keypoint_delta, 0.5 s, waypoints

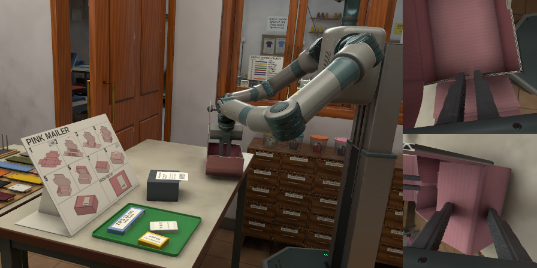R 140 453 1636, -3 71 -70, 3 70 71, 61. L 125 459 1412, 4 94 34, 100 -3 -5, 15. Base. Camera 535, 1 24 97, 100 -6 0

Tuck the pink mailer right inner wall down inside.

R496498430505607604506522639 L500507500506500497497501497 B500500500
